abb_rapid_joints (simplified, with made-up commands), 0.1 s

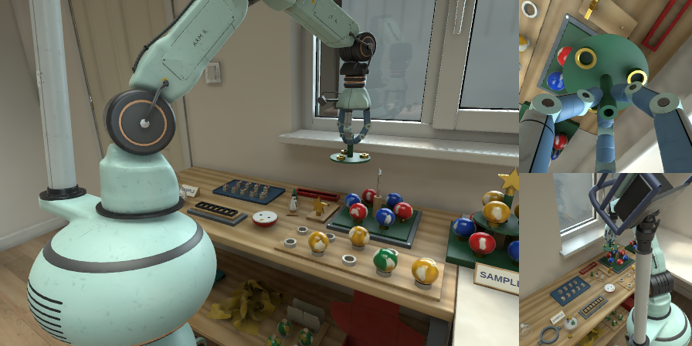R joints 28 31 82 5 60 -31, 491 -258 244, 0 1 -100, 100 2 0, 10, tips 0 -12 146, 14 7 146, -11 6 146. Torso joints 267. Base. Camera -394 -516 450, 79 52 -32, 54 -84 -4
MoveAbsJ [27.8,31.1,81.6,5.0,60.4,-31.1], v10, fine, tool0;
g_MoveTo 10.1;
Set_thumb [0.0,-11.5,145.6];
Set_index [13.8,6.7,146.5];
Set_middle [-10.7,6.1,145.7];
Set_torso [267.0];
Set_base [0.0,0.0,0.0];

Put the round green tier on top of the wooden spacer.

MoveAbsJ [32.1,34.3,76.2,5.4,62.8,-36.2], v300, fine, tool0;
g_MoveTo 0.0;
Set_thumb [2.0,-0.5,139.7];
Set_index [-3.9,-2.6,136.5];
Set_middle [3.2,-0.8,137.6];
Set_base [-0.1,-0.1,0.0];
